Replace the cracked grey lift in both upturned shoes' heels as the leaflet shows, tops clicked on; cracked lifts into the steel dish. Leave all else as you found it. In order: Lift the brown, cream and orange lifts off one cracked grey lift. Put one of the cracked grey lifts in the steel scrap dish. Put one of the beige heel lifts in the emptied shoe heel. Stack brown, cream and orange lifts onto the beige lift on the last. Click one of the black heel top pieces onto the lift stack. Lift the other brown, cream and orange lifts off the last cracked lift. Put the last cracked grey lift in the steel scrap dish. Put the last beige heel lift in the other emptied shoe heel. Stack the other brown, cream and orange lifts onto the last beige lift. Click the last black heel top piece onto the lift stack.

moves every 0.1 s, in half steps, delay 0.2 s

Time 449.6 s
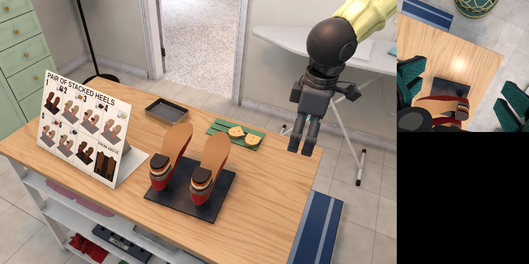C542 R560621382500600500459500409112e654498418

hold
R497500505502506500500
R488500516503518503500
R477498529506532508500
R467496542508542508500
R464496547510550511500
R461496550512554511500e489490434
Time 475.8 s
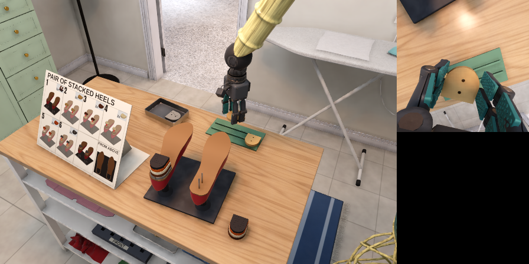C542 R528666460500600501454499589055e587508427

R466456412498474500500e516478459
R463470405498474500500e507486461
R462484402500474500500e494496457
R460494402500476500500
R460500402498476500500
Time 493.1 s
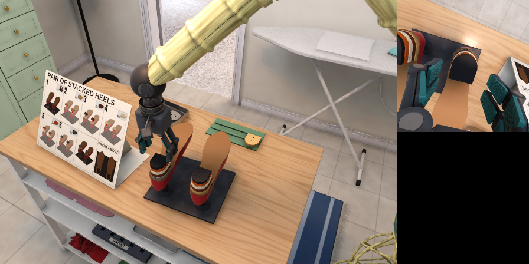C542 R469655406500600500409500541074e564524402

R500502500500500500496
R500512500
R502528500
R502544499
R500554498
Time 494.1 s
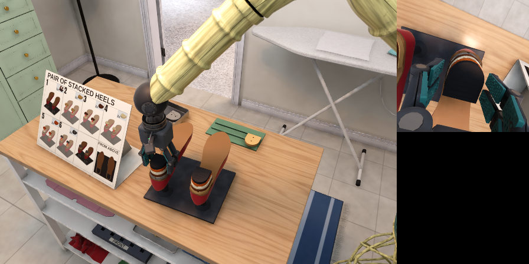C542 R470670406500600500409500541070e558531403

R500500500500500500476
hold
hold
hold
hold
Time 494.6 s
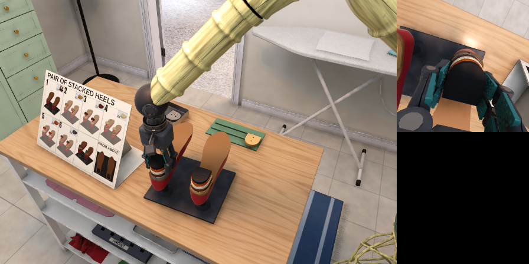C542 R470670406500600500409500541053e558531403

R500494500500500500493
R500484500500500500504
R500468498
R500456498
R500448498
R500446500
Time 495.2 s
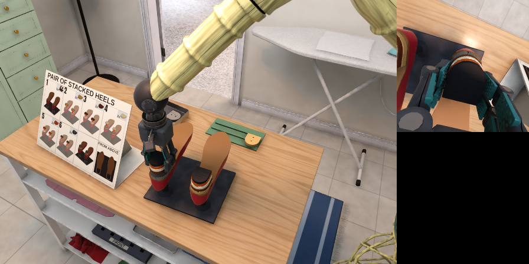C542 R470663406500600500409500541053e561528403

R512452495
R528454484
R554466470e543454485
R578482457e550448479
R592494450e552450471
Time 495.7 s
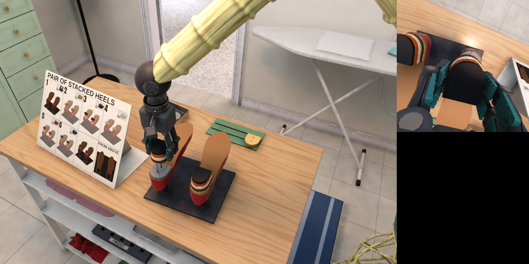C542 R476651403500600500409500541053e570518400

R597500447e553452467
R597504447e551458467
R597508447e547462466
R595520447e538472468
R592536450e526482469
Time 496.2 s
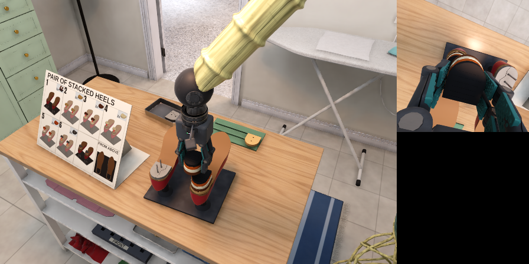C542 R504651387500600501409499541053e584505391

R583554454e509496469
R573570460e490510471
R562582465e471524475
R547590474e456536477
R531596481e445548483
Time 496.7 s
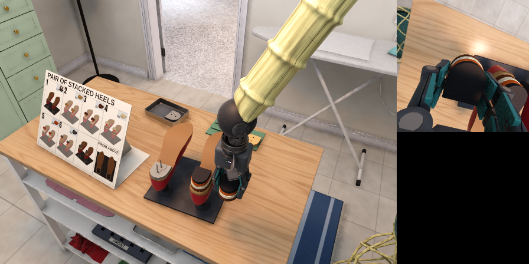C542 R523666377500600501409500541053e584506382

R519600488
R509596496
R504592499
R502578500
R500554500
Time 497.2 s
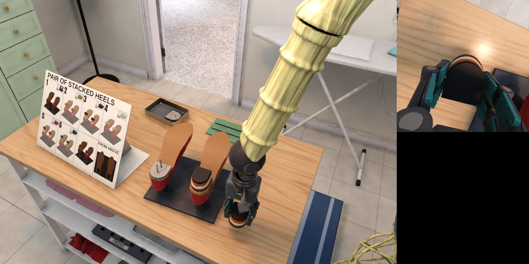C542 R528695374501600500409501541053e567522378

R500530498
hold
hold
R500500500
hold
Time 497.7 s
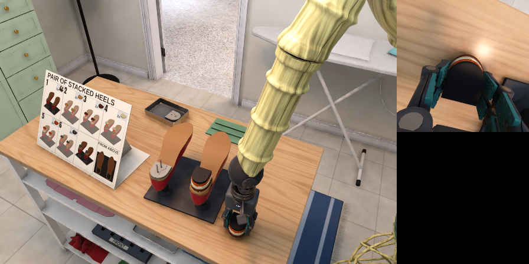C542 R527700374500600500409500541053e562527377

R500508500
R500518500
R500520500
R500516500
hold
R502506500500500500514
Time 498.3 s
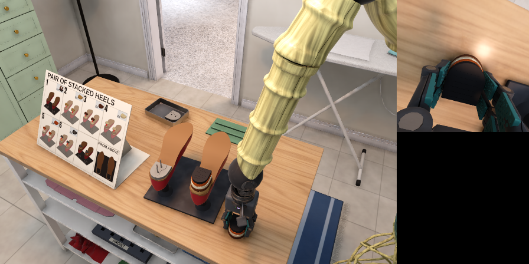C542 R527703374500600500409500541053e560530377

hold
hold
hold
hold
R500490500
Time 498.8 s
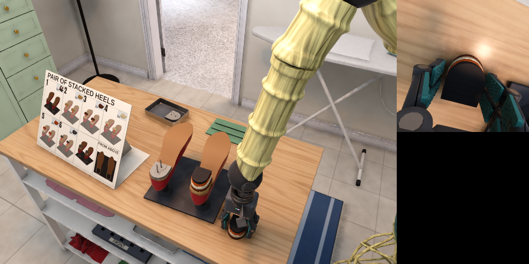C542 R527704374500600500409500541067e560531377

R500476500
R500456500
R500438500500500500503
R500424498e551442512
R500414498500500500500e560436514
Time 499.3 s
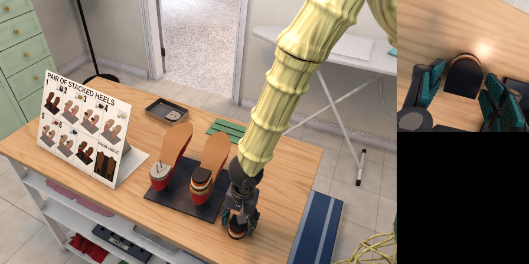C542 R527695374500600500409500541068e566523377

R500406502
R500400502
R493404503
R482410508
R462426520e537470525
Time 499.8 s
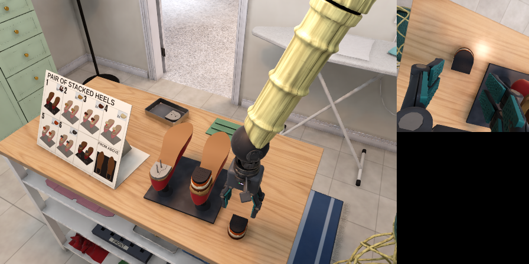C542 R527671374500600500409500541070e584506380

R443446532e511488533
R427470540e484508533
R415488546e465522533
R408496548e455530534
R408498550e453532532
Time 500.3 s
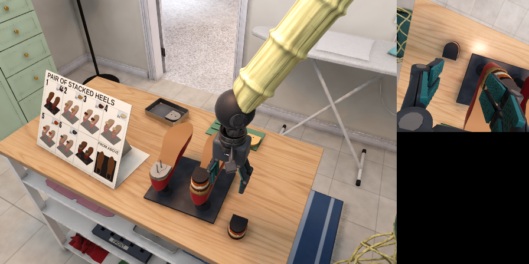C542 R514656382500600500409500541070e586504388

R410498550e454536530
R410498549e456538531
R408498548e456540531
R408500548e456542531
R417504546
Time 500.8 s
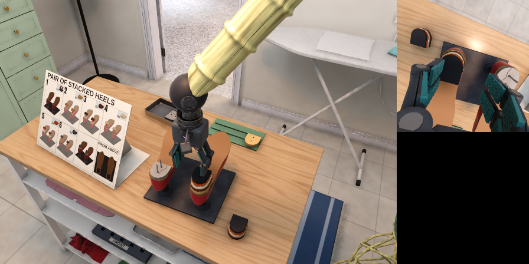C542 R489655396501600500409501541070e573514397

R429512539
R450520527
R474524514
R491520504
hold
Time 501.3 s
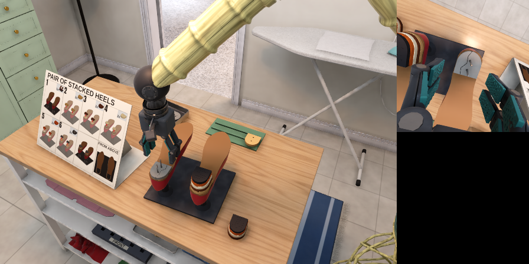C542 R470657406501600500409501541070e563525403

hold
hold
hold
hold
R500500498
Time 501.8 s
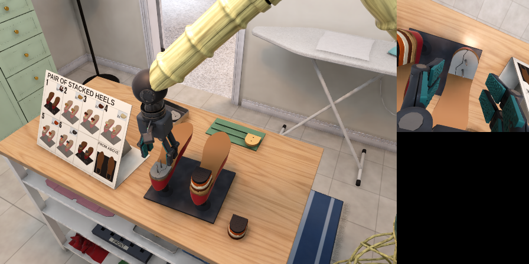C542 R470659406500600500409500541070e563525403

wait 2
R500504498
R500516498
R502532500
R502544500
R500550500
R500546500
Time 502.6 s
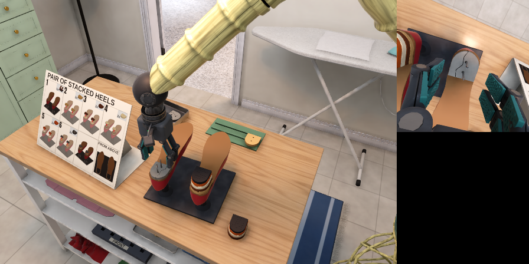C542 R470663406500600500409500541070e560528402

R500534500e488518507
R500518498
hold
hold
R500500500500500500478
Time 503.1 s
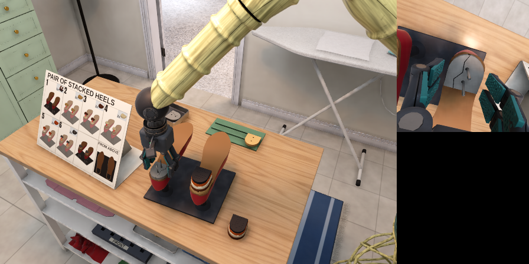C542 R470672406500600500409500541070e558532403

R500502500
hold
hold
R502498499
R502484499
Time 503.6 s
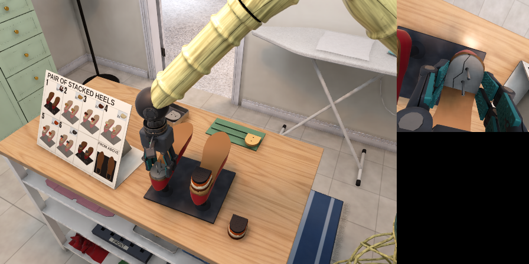C542 R470672406500600500409500541055e557532403

R502468500500500500504
R502452500
R500448498
R500446498
R501446502
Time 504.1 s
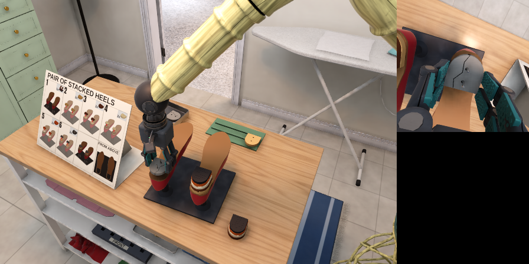C542 R470664406500600500409500541055e561527402

R503450515500496500500
R503458532500490500500e519480533
R504474561500480500500e517488558
R506484588500472500500e515496576
R508494605500468500500e515504586
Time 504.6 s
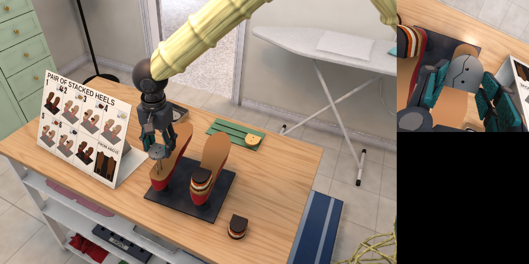C542 R470651411500600500407500536055e567521409

R509498609500466500500e516508590
R511502610500466500500e516512590
R511500610500466500500e518514587
R509500609502466500500e519518583
R509500609502466500500
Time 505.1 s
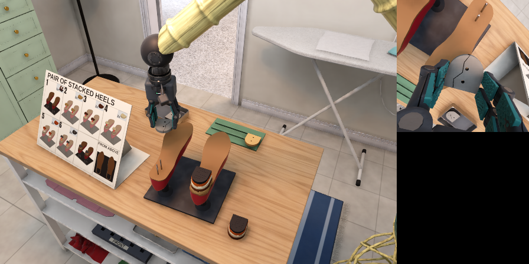C542 R473650442500600499400500502055e572524433

R509502611500464500500
R507506609500464500500
R501516607502464500500e511540575
R492528603502464500500e504552571
R484544595502464500500e491566566
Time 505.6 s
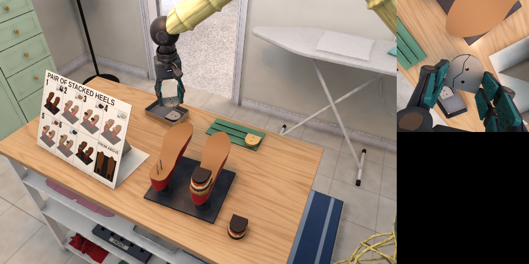C542 R475651469500600499404500472055e577532455

R476558591502464500500
R470566583502466500500
R467570577502466500500
R466572574501466502500
R465572576501466502500
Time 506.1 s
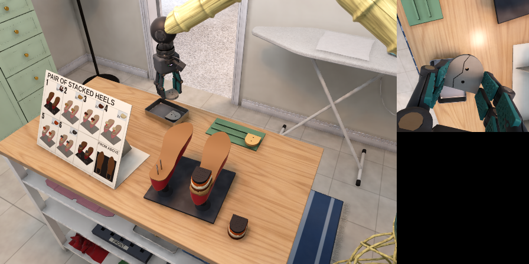C542 R470664495501600500419501442055e572553470

R466570572500468502500
R473566563500472502500
R480554540501482502500
R490536516501490502500
R496516501
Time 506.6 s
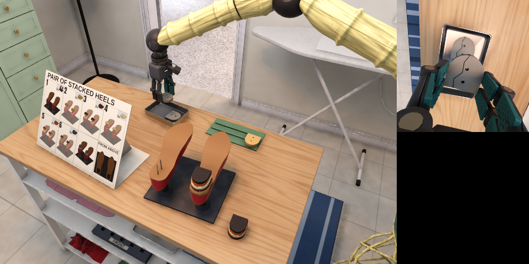C542 R462683514501600499439500421055e564578475

hold
hold
hold
hold
hold
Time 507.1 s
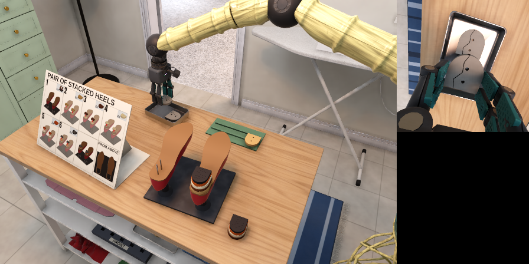C542 R461686515500600500441500419055e564580475

hold
R499498496
hold
hold
hold
R490510506
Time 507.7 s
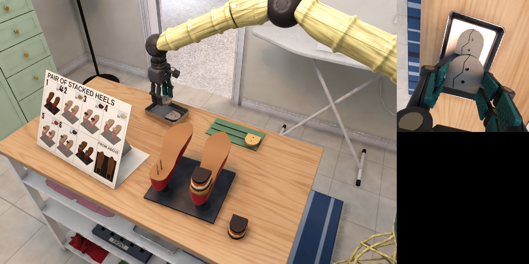C542 R461686515500600500441500419055e564580475

R480522514500498500500
R471538518
R471548518
R483554512
R493550503
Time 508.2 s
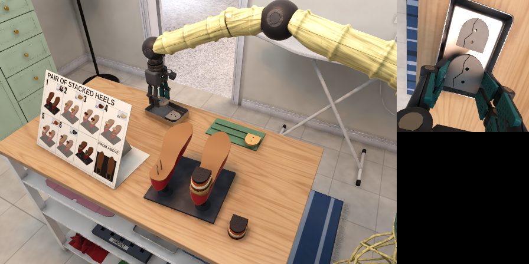C542 R456693519501600499442500419055e558594472

R499538498
R500528498502500500510
R500514500502500500507
hold
R502500499
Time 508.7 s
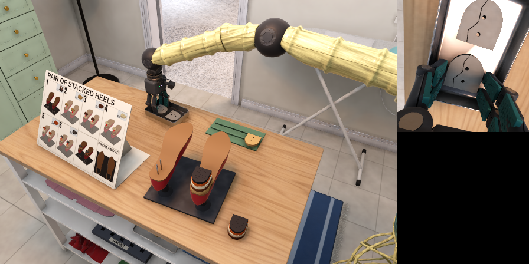C542 R455702519500600500442500419062e556602471

R502498499
R500484498
R500466498
R500450498
R502444499e514464511
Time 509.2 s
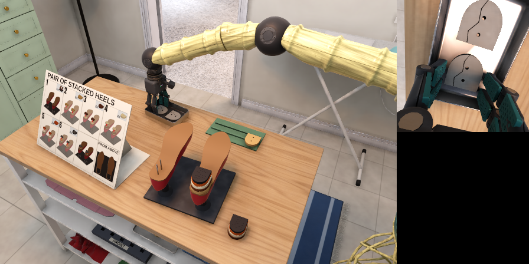C542 R455699519500600500442500419062e557599471

R510448494500502500500e517452514
R521458489498508500506
R540470477500518500500
R559480467500526500500
R575490460500532500500
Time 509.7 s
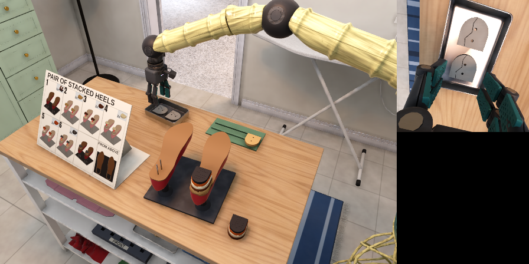C542 R461687516499600501435500424068e563583475

R582498458499536498500
R585502454499536498500e546418507
R585502454498536500500
R585500454498536500500
R585500454499536498500
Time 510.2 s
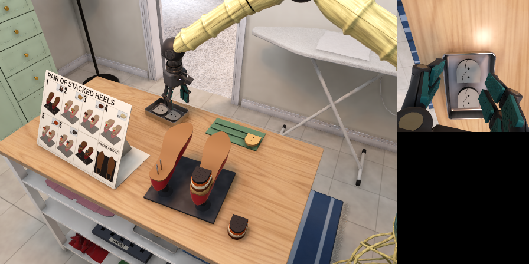C542 R481686505499600500415499447068e575558477

R582502456500536498500
R582502456500536498500e526438477
R584502456499536498500
R584502456499536498500
R582502456499536498500
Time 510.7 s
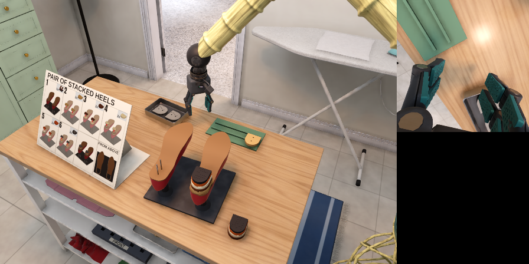C542 R504686493499600500402499478068e583540472

R583502454500536498500
R585504454500536498500
R584502456499536498500e514458466
R582502456498536500500e516462469
R582504456500536500500e511464463
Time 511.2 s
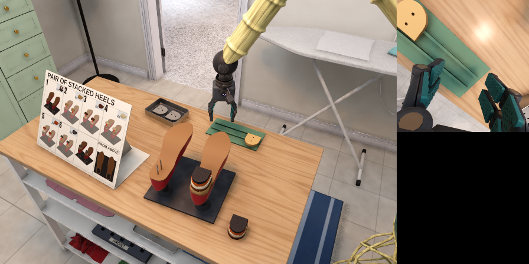C542 R527687481500600500401500513068e586527461

R585504454500536498500
R583506454499534498500
R570510463499530498500
R551518475500524498500
R528524484500514500500
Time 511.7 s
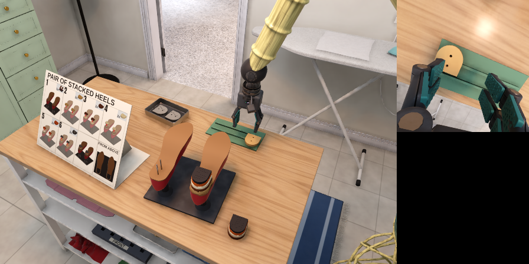C542 R548688470500600500410500544068e588518452

R514526491498506500500
R507516497
hold
hold
R499500498
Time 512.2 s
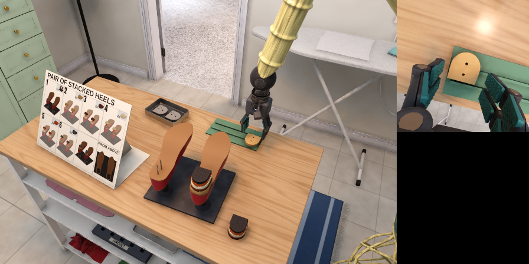C542 R553693468500600500413500550068e586520452

hold
hold
R500502502
R500502502
hold
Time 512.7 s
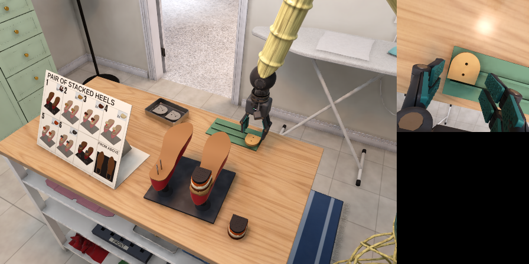C542 R553692468500600500413500550068e586520452

hold
R500512500
R500522500
R500528500
R500528498
R500526498
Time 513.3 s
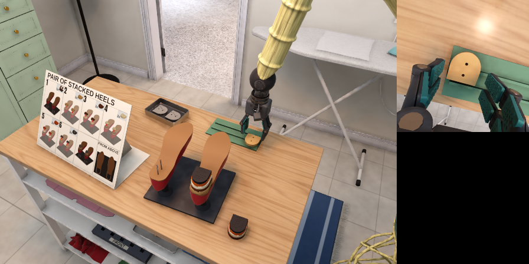C542 R552695468500600500413500550068e583523453

R500520498
R500512498
hold
hold
R500500500500500500480
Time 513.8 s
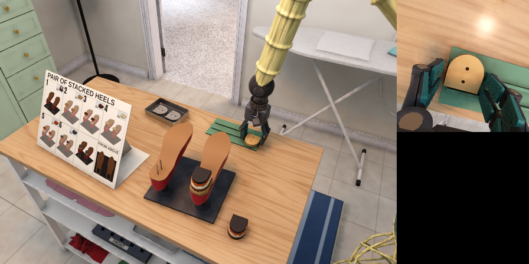C542 R552701468500600500413500550068e581527454

hold
hold
hold
R500498498
R500484498
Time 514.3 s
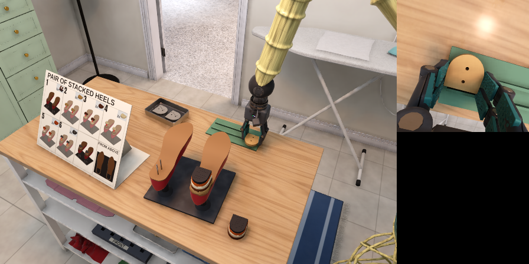C542 R552700468500600500413500550055e581527454

R500466498502500500504
R497446495
R490434491
R474424479e540448469
R458418467499498498500e536448459
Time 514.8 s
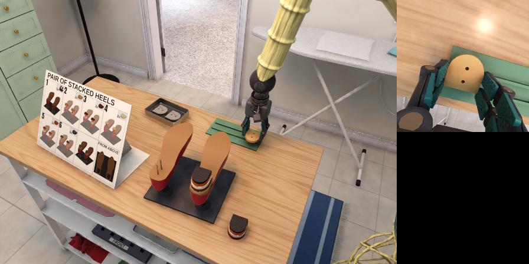C542 R552691467499600500413499550055e587518449

R446418458499496498500e529454449
R441422455500496500500e523460448
R439424453e520464449
R439426453500498500500e517470453
R436438450
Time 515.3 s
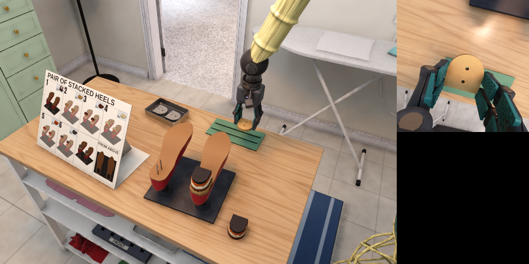C542 R539670458500600500412500548055e594506435

R427448446498496500500
R420466440
R416480437500496500500
R417494435
R415498434500498502500e456524467
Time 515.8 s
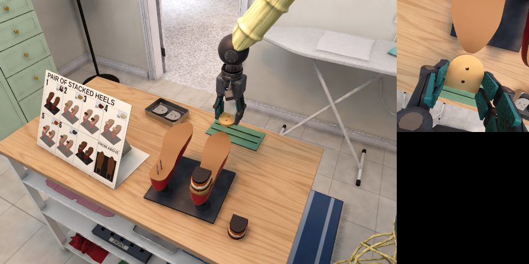C542 R517655442501600500411501545055e590504422

R415502434
R414502436500498502500
R415502434500496502500
R413502432
R415502434500498502500
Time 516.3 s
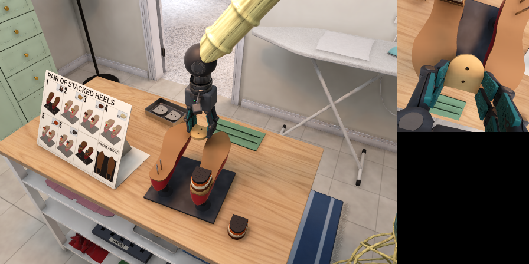C542 R496654426501600501410500544055e577512411

R416504437500496502500e456538471
R423508443
R435514452
R458522467
R481524483
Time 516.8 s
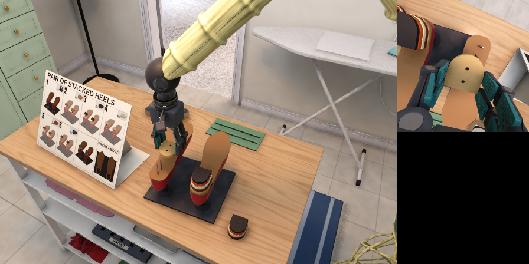C542 R474655409501600501409500541055e565522401

R495516497
hold
R502500500498498500500
hold
R500500500500500500500
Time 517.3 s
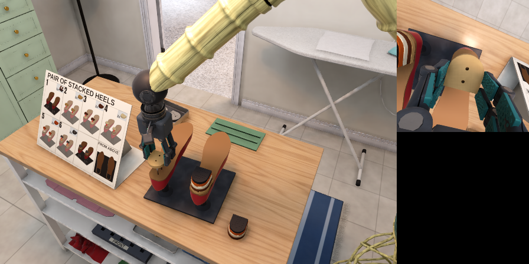C542 R470659406500600500409500541055e563525401

R500502502
R500506500
R502510500500502500500
R502512500
R500510500
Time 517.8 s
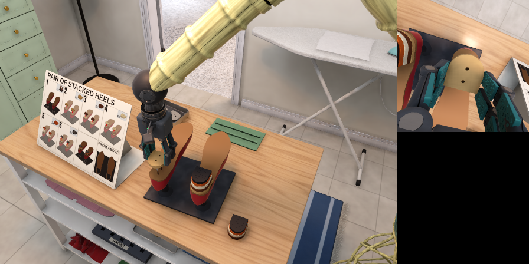C542 R470660406500600500409500541055e562526401

R500510500
R500512500
R500512498
R500512498
hold
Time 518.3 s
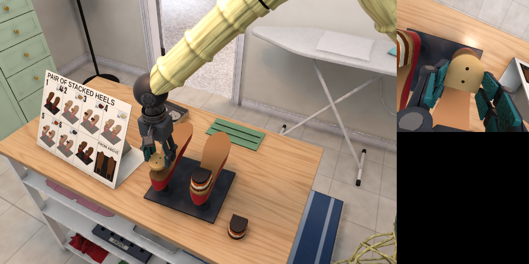C542 R470663406500600500409500541055e561527401

hold
hold
hold
hold
R500514500
R500526500
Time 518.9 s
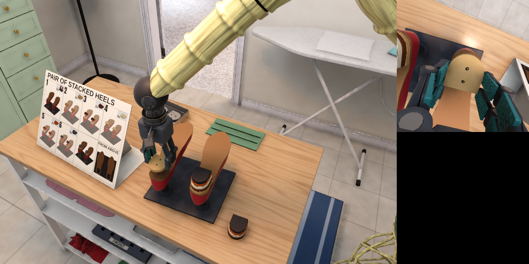C542 R470664406500600500409500541055e561528401

R500534500
R500532500
R500526498
R500518498500500500511
R500510498
